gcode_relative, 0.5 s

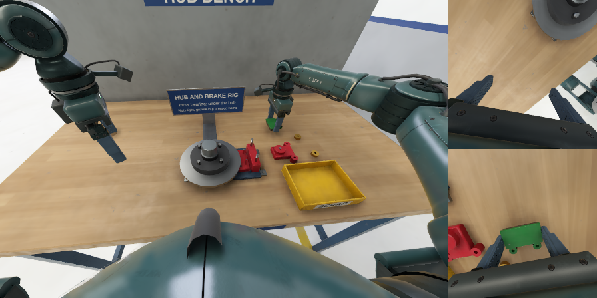R 603 -258 36, 1 0 -100, 100 1 1, 70. L 392 229 168, 0 0 -100, -87 -50 0, 110. Base. Head -5 46. Camera 110 -7 411, 69 -6 -72, -9 -100 0

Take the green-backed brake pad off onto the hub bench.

T1 G91 G1 X-0.2 Y-0.6 Z-20.8 A0.0 B-0.1 C0.0 S84.8
